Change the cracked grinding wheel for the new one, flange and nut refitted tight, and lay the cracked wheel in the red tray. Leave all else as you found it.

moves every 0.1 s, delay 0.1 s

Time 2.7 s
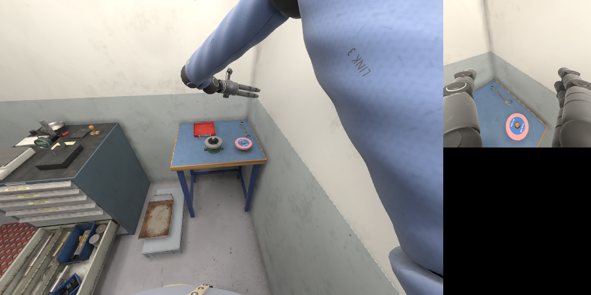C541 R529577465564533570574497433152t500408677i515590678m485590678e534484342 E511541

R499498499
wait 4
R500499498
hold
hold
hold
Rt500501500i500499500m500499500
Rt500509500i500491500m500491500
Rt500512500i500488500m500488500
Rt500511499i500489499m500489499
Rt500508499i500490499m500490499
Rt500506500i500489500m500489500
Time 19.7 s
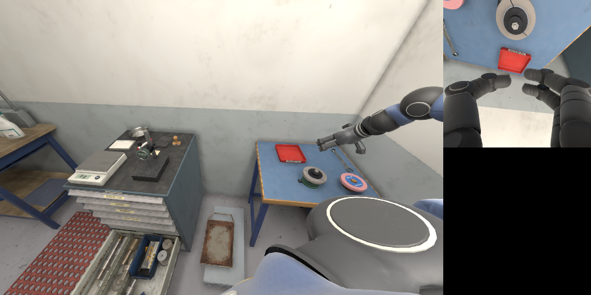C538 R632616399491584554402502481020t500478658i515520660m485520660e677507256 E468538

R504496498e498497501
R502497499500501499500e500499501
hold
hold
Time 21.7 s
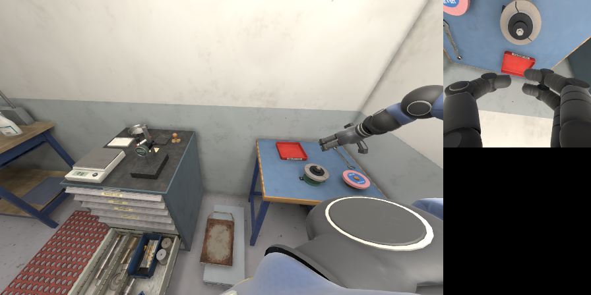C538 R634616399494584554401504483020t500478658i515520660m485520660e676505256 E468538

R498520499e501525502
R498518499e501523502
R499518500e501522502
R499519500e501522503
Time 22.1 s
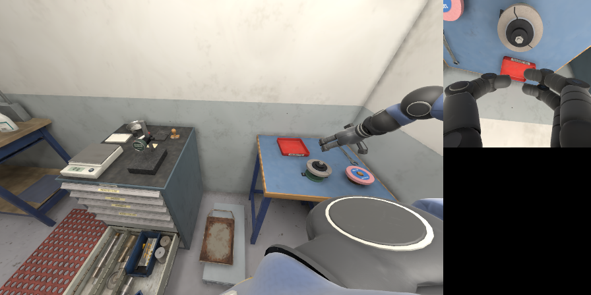C538 R634616399494584554401504483020t500478658i515520660m485520660e676505256 E468538

R499519500e501522503
R499517500e500521502
R499511499e500520500
R498505499e500513500
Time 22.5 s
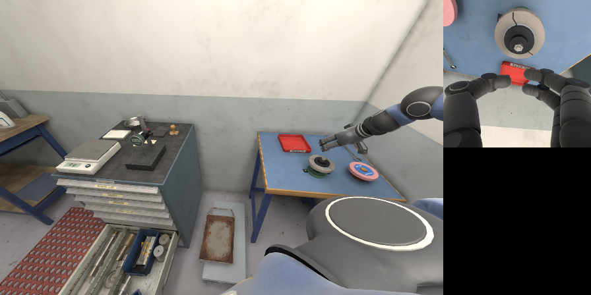C538 R634616399494584554401504483020t500478658i515520660m485520660e676505256 E468538

hold
hold
R499499500
hold
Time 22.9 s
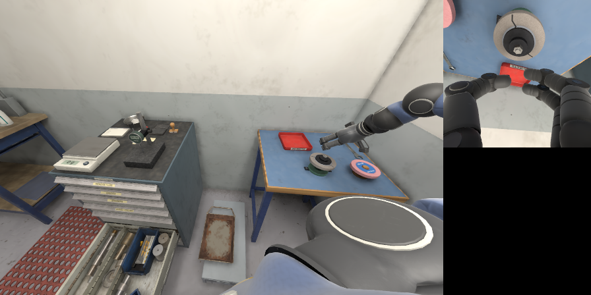C538 R634614399494584554401504483020t500478658i515520660m485520660e676504256 E468538

R499499500499501501500
R499500499498506504500
R499501499495513507500
R499503500492524513500
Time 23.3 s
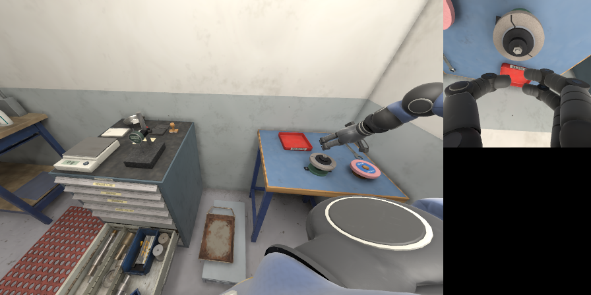C538 R634614399494584553401501486020t500478658i515520660m485520660e676504256 E468538

R499505501489534517500
R499506501487540519500
R499506500486542518500e503508531
R499506500487543516500
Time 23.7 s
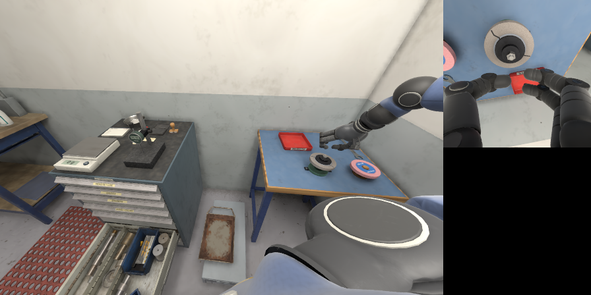C538 R634617399495590543407480531020t500478658i515520660m485520660e676504265 E468538

R500506499487544514500
R500506499487545513500
R499506499487547512500
R499507500487548509500
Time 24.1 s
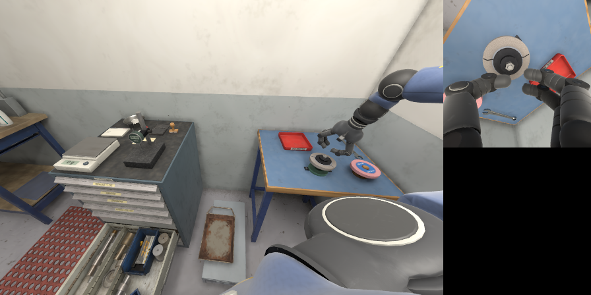C538 R635620398497596528450474583020t500478658i515520660m485520660e676507276 E468538

R500507500487548507500e499515538
R499507500487548505500e499517538
R499506499488547503500e498516535
R499504499490539501500e496508530
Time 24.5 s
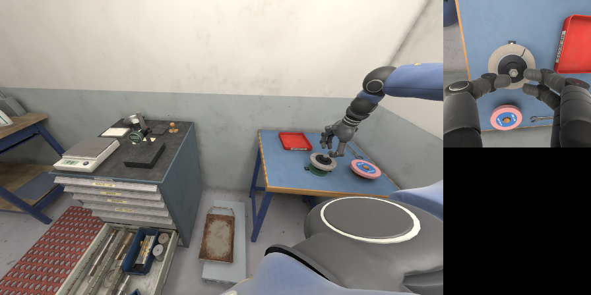C538 R635623398499599511518490598020t500478658i515520660m485520660e676512290 E468538

R500503499493529500500e493497524
R499501499496518499500e493491516
hold
hold
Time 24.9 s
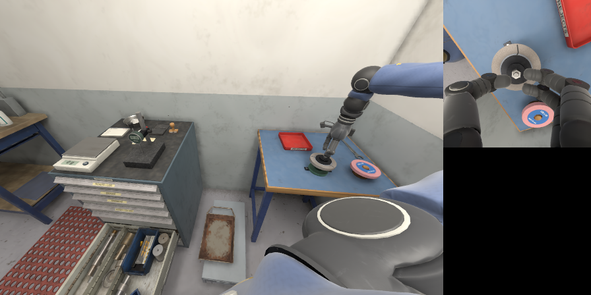C538 R635625397500600500558500581020t500478658i515520660m485520660e674512299 E468538

hold
hold
hold
R500498498
hold
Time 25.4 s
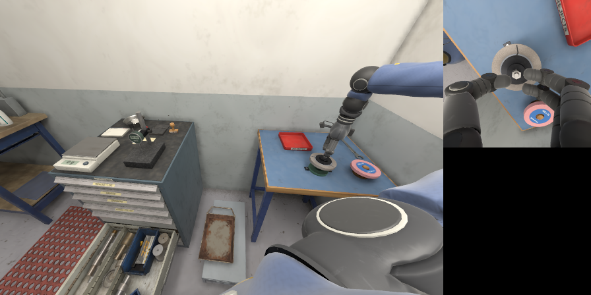C538 R635625397501600500559500581020t500478658i515520660m485520660e674512299 E468538

hold
hold
R500506498e497493503
R500514497e494487506
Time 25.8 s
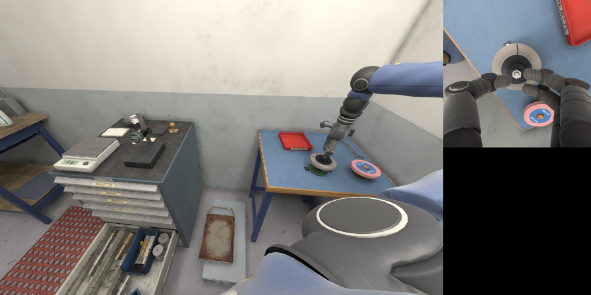C538 R635625397500600500559500581020t500478658i515520660m485520660e674511299 E468538

R500518497e495492507
R499516498
R499512498
R500507499
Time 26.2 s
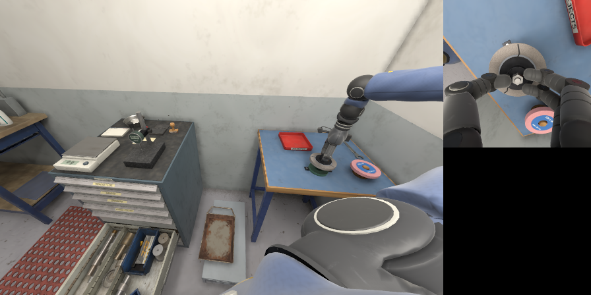C538 R635633397501600500559500581020t500478658i515520660m485520660e672508301 E468538

R500503498
hold
Ri500501501
Rt500499501
R498502500m500501501
R489499506t500499502i500501502
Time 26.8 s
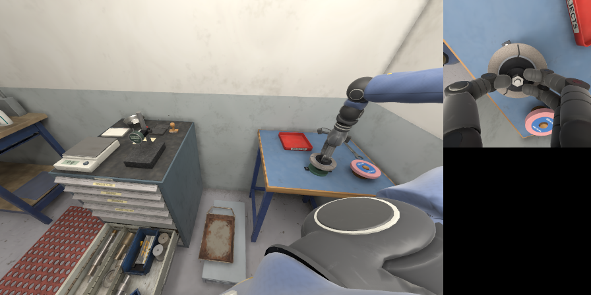C538 R635634397500600500559500581019t500478658i515520659m485520659e672509301 E468538

R482496513m500501502
R491496512i500501502
R506496505i500500499
R518497494t500501500m500500499
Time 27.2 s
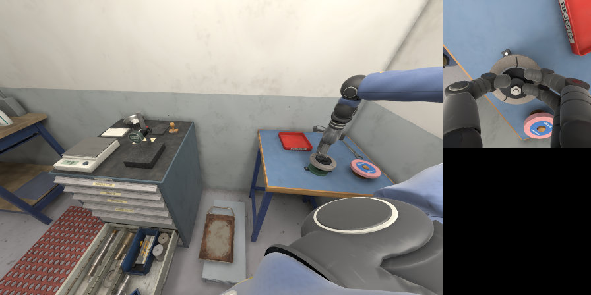C538 R631633401501600500559500581021t500477659i515521661m485521661e672511305 E468538

R522497487t500501499
R522498482500501500500
R517499482t500506497
R506500483
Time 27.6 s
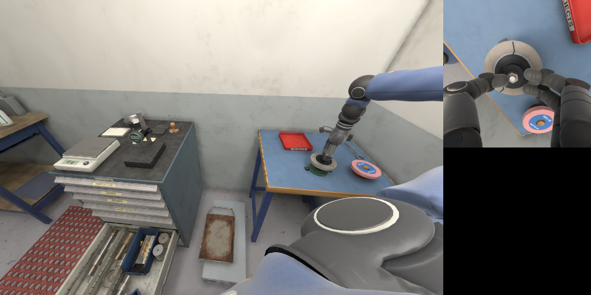C538 R639633397500600500560500580024t500475660i515521660m485521660e673508300 E468538

R494499486t500501499
R484497493t500499500
R478497501
R475499510i500496499
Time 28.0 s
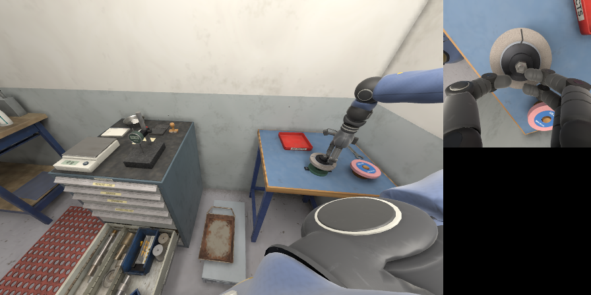C538 R638633392500600500560500580022t500479658i515524661m485521660e672505296 E468538

R477500515i500492498
R485500517i500492498
R489501519i500497499m500496500
R501500514i500499500m500494499
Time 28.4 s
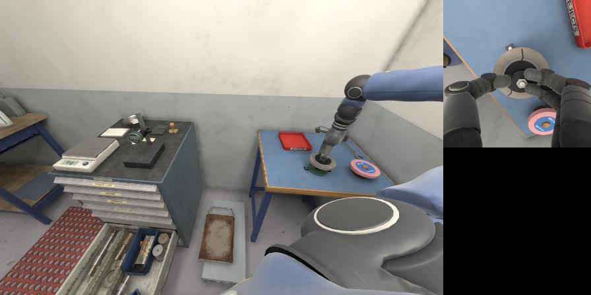C538 R631632397500600500560500580023t500478658i515520660m485525661e671509303 E468538

R512499506i500501500
R521498496m500499500
R523498488
R522498481t500502500
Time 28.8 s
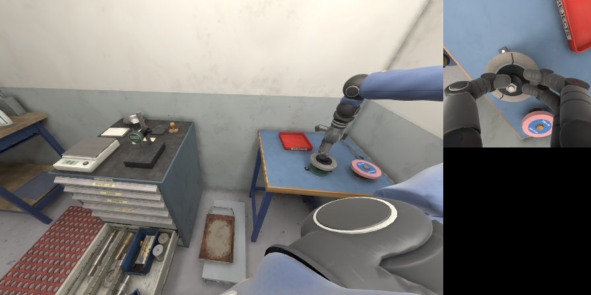C538 R634633401499600500559501580022t500476659i515520660m485520660e672510304 E468538

R517499480t500506498
R506500482t500506499
R494499486t500502500
R484498494
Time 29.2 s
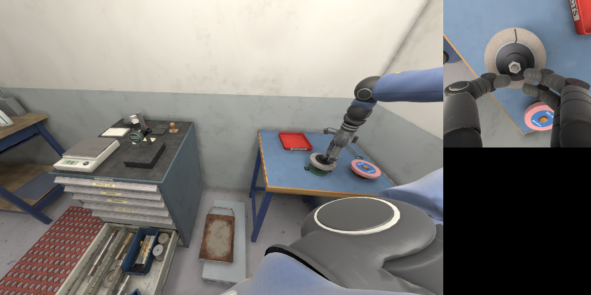C538 R641633394500600500560500580019t500478658i515520660m485520660e672505297 E468538

R478498501t500499500
R475499509i500496499
R477500515i500492498
R484500518i500492498
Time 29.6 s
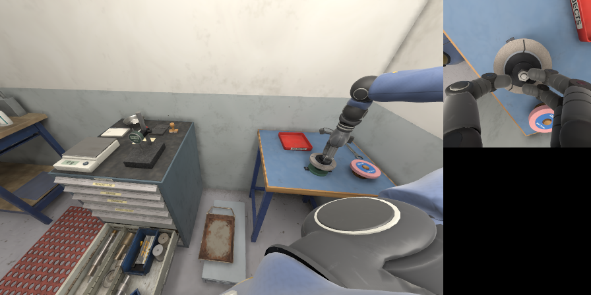C538 R634632394500600500560500580022t500478658i515526661m485520660e672507299 E468538

R489501519i500497499
R502500512i500500501m500494498
R513499505i500501500
R521497496m500499499e502499493
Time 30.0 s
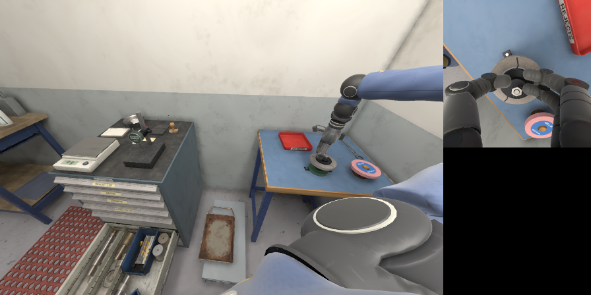C538 R631633400500600499560500580020t500478658i515519660m485521660e671510305 E468538

R522497488m500501500
R522498481
R517500480t500506498
R506500482t500506498
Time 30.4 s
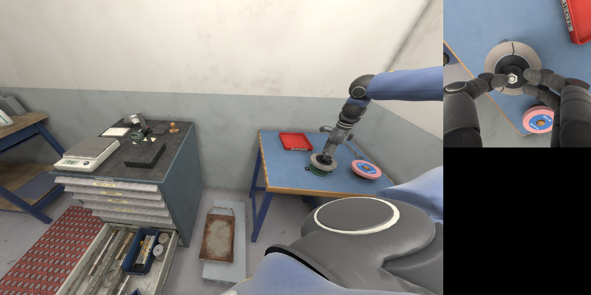C538 R639632397500600500560500580024t500474660i515520660m485520660e673508300 E468538

R494499486t500502499
R484497494
R478498501t500499500
R476499510t500499501
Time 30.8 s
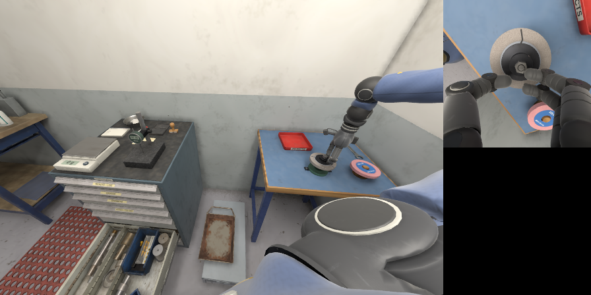C538 R638632392500600500560500580021t500479658i515524661m485520660e672506296 E468538

R477500516i500492498
R485500518i500492498
R488501518i500497499m500496500
R494500510500499500500i500501500m500495499
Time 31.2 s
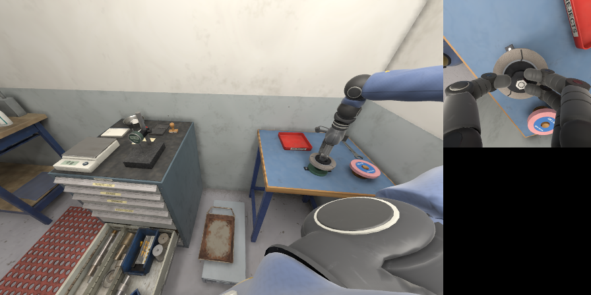C538 R631632398500600500560500580022t500478659i515520660m485525661e672510303 E468538

hold
Rm500499500
hold
hold
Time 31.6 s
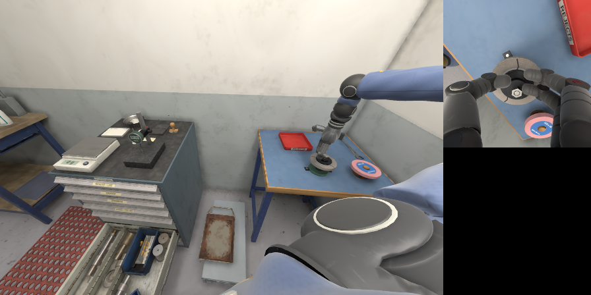C538 R630632400500600500559500581020t500478659i515521660m485520660e672511306 E468538

hold
R508498501
R517498501
R524498492
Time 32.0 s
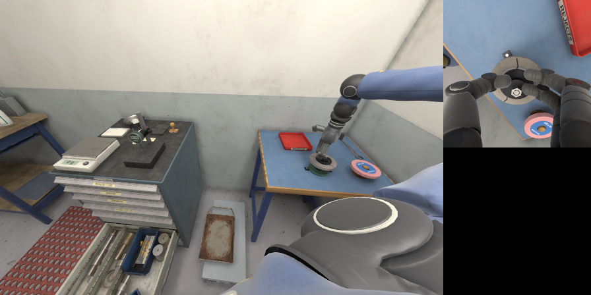C538 R631632401500600500559500581020t500478659i515521660m485520660e672511305 E468538

R526498482
R525499474
R514499476t500507497
R494499483
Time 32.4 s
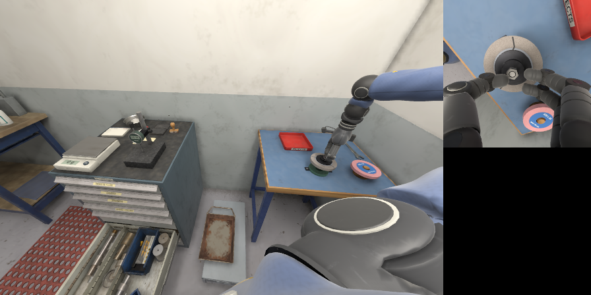C538 R641632396500600500560500580022t500476660i515521660m485520660e673506298 E468538

R480498493t500501500
R471499506
R468499516i500495499
R475500522t500499500i500490497
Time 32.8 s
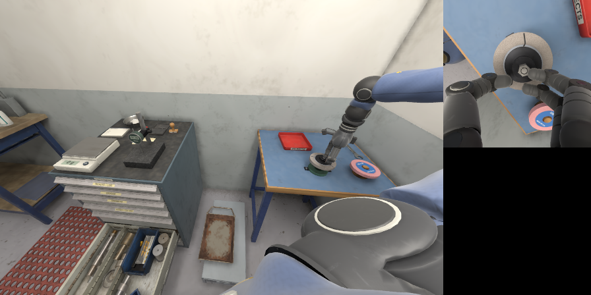C538 R636632393500600500560500580023t500479659i515529662m485520660e672506297 E468538

R485499524i500492498m500498500
R500500518i500498499m500494498
R517499507i500501500m500496498
R527498493m500499499
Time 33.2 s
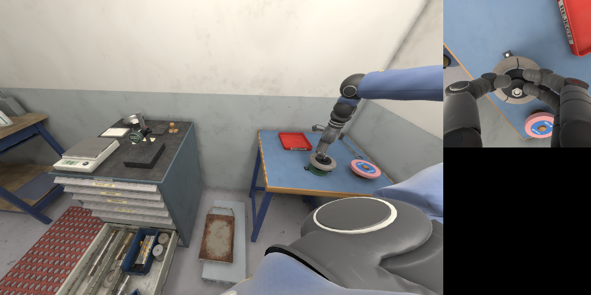C538 R631632401500600500559500580020t500478659i515519659m485521661e671511306 E468538

R528498481
R525499472t500504499e503490476
R515499475t500508497
R494499483t500504499
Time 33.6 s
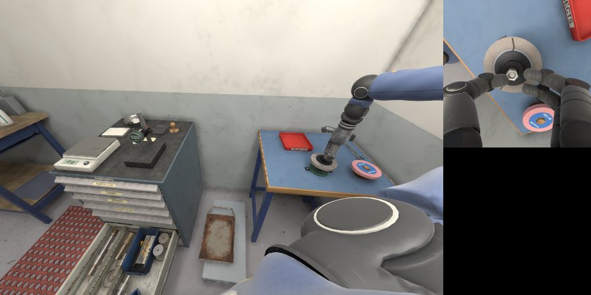C538 R641632396500600500560500580023t500475660i515520660m485520660e673506298 E468538

R479498493t500501500
R471498506t500499500
R469499516
R475500521i500490497
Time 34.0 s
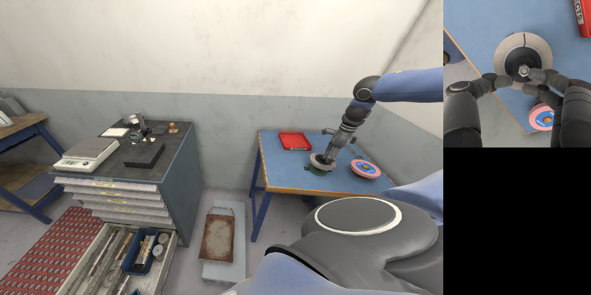C538 R635632393500600500560500580023t500479659i515529662m485520660e672506297 E468538

R485500524i500494498m500498500
R501500518i500498500m500493499
R517499507
R527498492i500501501m500499500
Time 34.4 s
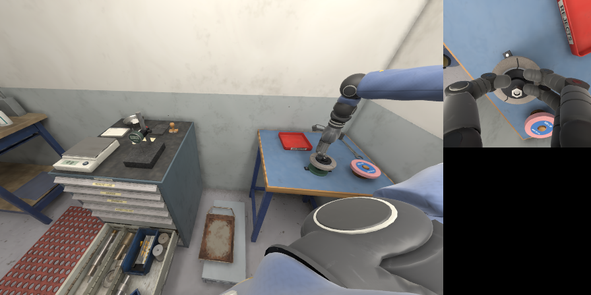C538 R631632401500600499559500580020t500478658i515519659m485521660e672511306 E468538

R528497481
R524498474
R513499476t500508498
R493500483t500504499
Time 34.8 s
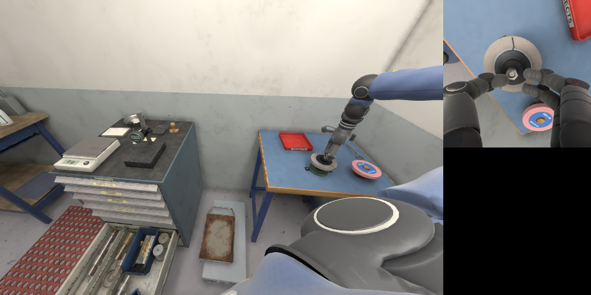C538 R641632396500600500560500580022t500475659i515520660m485520660e672506299 E468538

R480498492t500501500
R471498505
R468498516t500499500
R475500522i500490496
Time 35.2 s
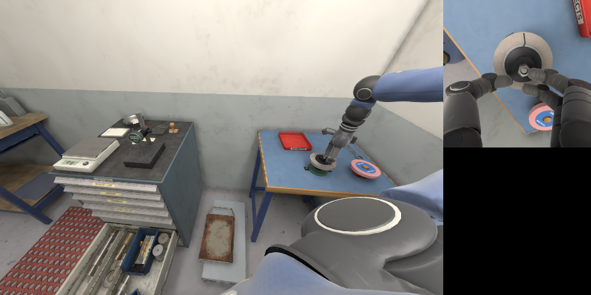C538 R635632393500600500560500580024t500479659i515529663m485520660e672506297 E468538

R485499525i500493497
R500500518i500498499m500494498
R517499506
R528498492i500501501
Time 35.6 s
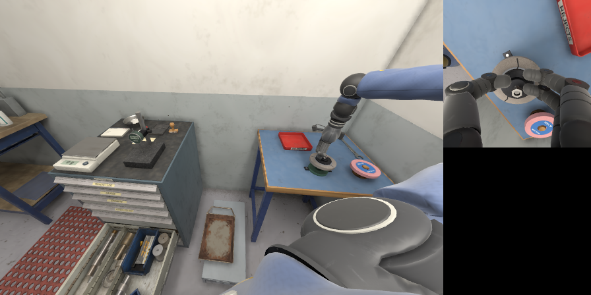C538 R630632401500600499559500580020t500478658i515519659m485521660e671510306 E468538

R528497481e503492480
R524498474
R513499476t500508497i500501500
R493499483
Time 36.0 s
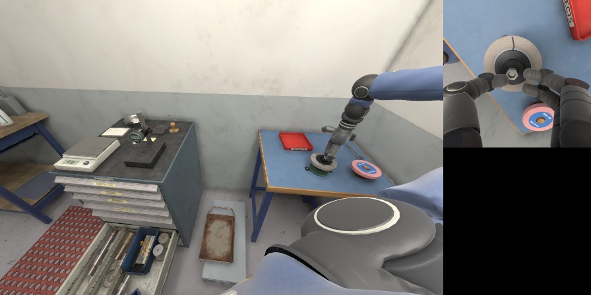C538 R641632396500600500560500580022t500475659i515520660m485520660e673506298 E468538

R479498494t500501500
R472498507
R472499516
R488500513t500499500i500490497
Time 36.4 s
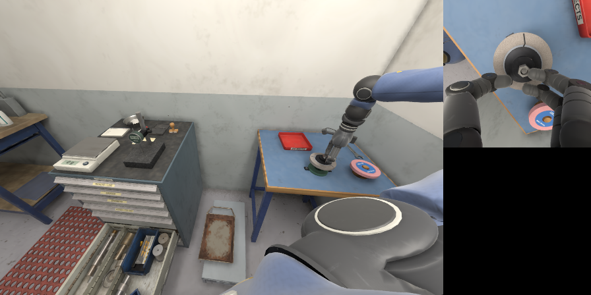C538 R636631393500600500560500580023t500479658i515529663m485520660e672506297 E468538

R506499507i500494498m500498500
R510498501i500498499m500496499
Ri500501500
R501498499
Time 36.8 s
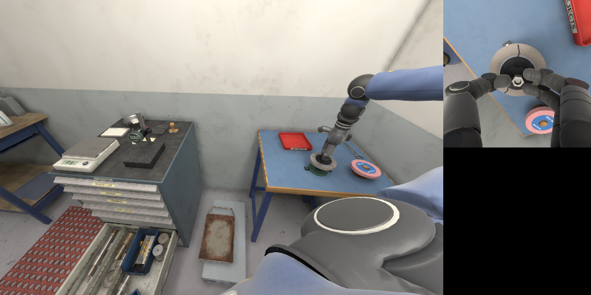C538 R635632396500600500559500580020t500478658i515519660m485521660e672508300 E468538

hold
hold
hold
R499500499t500505500i500495500m500495500
R499502499
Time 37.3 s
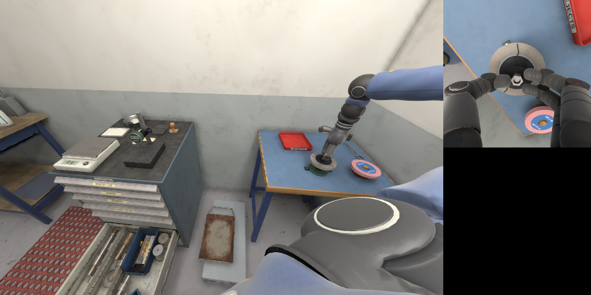C538 R636632397500600500559500581020t500478658i515520660m485520660e672508300 E468538

R500503499t500499500i500495500m500495500
R501502500t500501499i500500499m500500499
R500501500t500506496i500497497m500497497
Rt500512494i500494496m500494496
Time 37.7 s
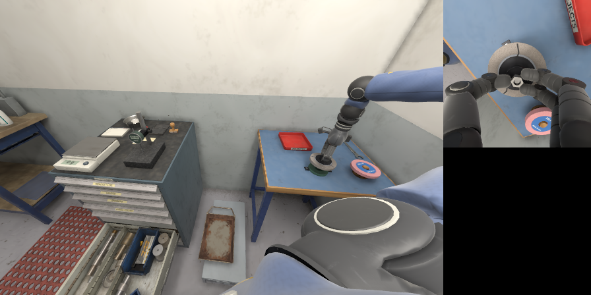C538 R636633397500600500559500581014t500479658i515516659m485515659e672508301 E468538

Rt500515492i500491495m500491495
R501498500500497500500
R501498501500480500500t500514493i500490496m500492497
R501498501500462500500t500512494i500491497m500494498
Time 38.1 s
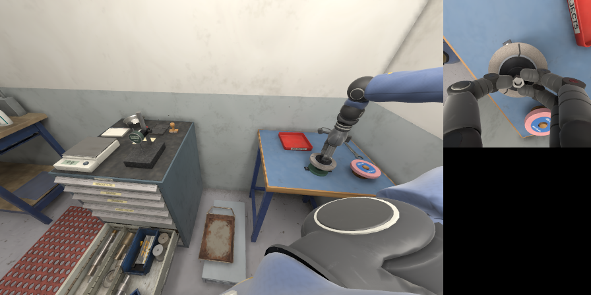C538 R635633396500600500556500583008t500482657i515514658m485511657e672508301 E468538

R500497500500452500500t500511495i500492497m500496499
R500497501500450500500t500509496i500496499m500498500
R500498501500449500500t500507497i500498499m500500501
R500498501500450501500t500505498i500499500m500501501
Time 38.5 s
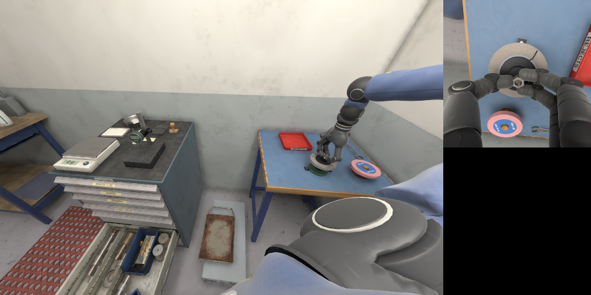C538 R636633397501600500492500600006t500483657i515512658m485510657e670504302 E468538

R500498500500449501500t500503498i500500501m500502501
R499498501500450500500t500502499i500500501m500503501
R499499500500450500500t500501499i500501500e495494507
R499499500500449500500t500501500
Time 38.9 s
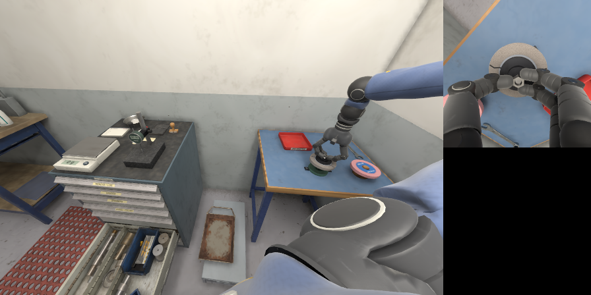C538 R636633397500600500428500570008t500482658i515514659m485513659e668499303 E468538

R499499500500449500500t500502499
R498498499500449500500i500498499m500499499
R498498499500450500500t500504498i500497499m500498499
R498498499500450500500t500505498
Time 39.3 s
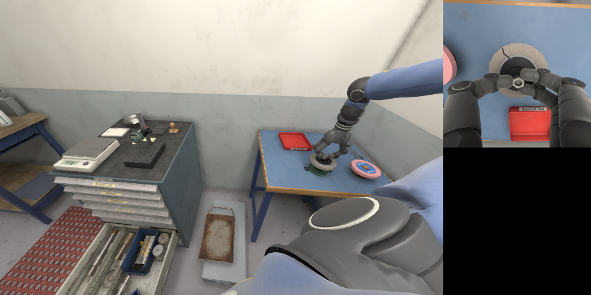C538 R636633397500600500400500505009t500482658i515514659m485513659e665494304 E468538

R498498499500449500500
R499498498500448500500t500506498i500497500m500497500
R499498498500448500500
R498498498500448500500t500504498i500498499
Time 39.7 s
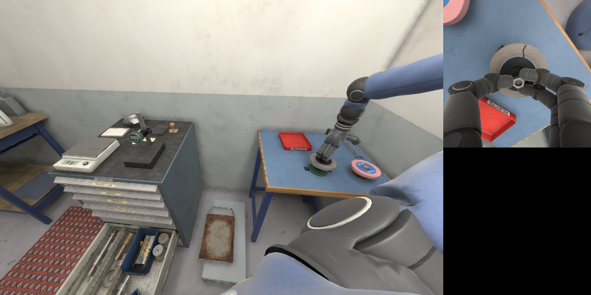C538 R636633397500600500423500436007t500483658i515513659m485513659e661488306 E468538

R499499498500448500500t500503498i500499499m500499499
R499499497500448501500t500502499i500501500
R499499497500447501500m500501500
R500499497500448500500t500502500
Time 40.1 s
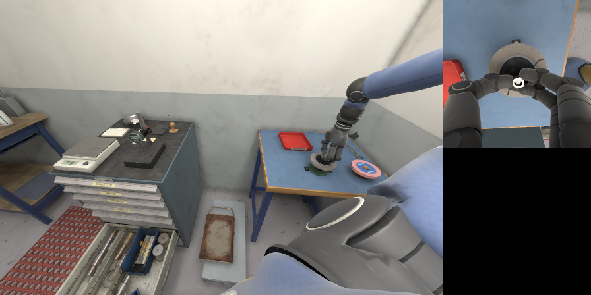C538 R636633397500600499487499401008t500483658i515513659m485513659e656482309 E468538

R500498497500447500500
R500498498500448500500m500499500
R501499498501448501500t500503499i500499500
R501499498501448501500
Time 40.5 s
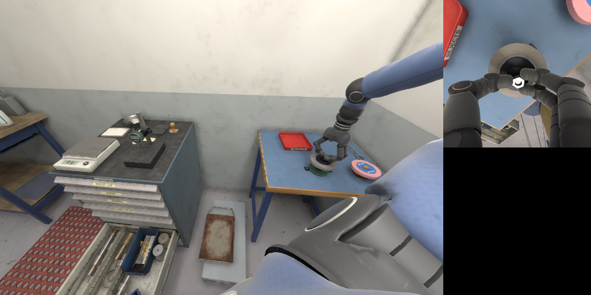C538 R635633397501600499559499419008t500483658i515514659m485514659e650475312 E468538

R501499498500451500500
R501499498500468500500
hold
hold
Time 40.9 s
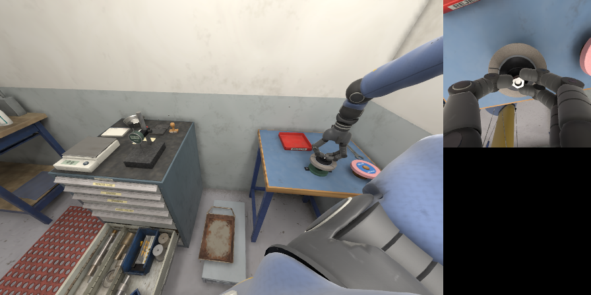C538 R636633397500600499593499463008t500483658i515513659m485513659e644470315 E468538

hold
R501499498500500500500t500501499
Rt500501500m500501500
Rt500499500i500502500m500502500
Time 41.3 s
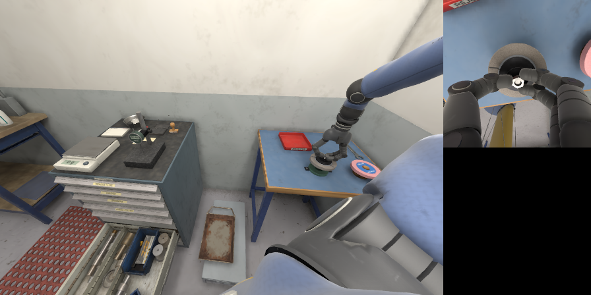C538 R636633397500600499593500464009t500482658i515513659m485513659e644470315 E468538

Rt500497500i500504500m500503500
Rt500496500i500505500m500504500
Rt500492501i500509500m500509500
R500498499t500483500i500516501m500517501
